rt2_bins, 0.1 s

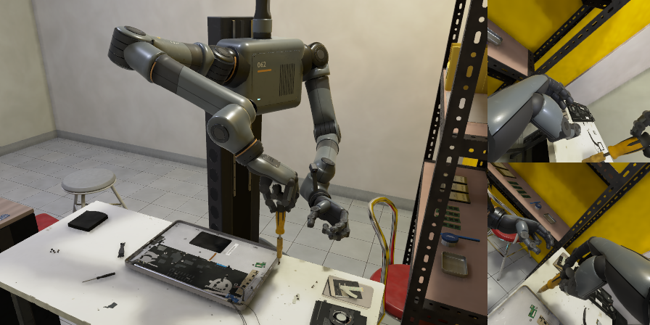R 533 -343 167, 6 3 -100, 78 62 7, 6, tips 17 31 123, 25 62 124, 6 45 63, -14 43 56. L 563 -225 84, 34 -94 -4, -94 -34 8, 40, tips 16 -18 123, 26 -75 124, 6 -75 124, -13 -40 67. Camera 1070 -865 582, -73 57 -38, 61 79 1

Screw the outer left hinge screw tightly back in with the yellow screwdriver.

0 127 128 127 128 128 128 255 128 128 128 128 128 128 128 128 128 128 128 128 127 128 127 127 128 127 148 128 128 128 128 128 128 128 128 128 128 128 128
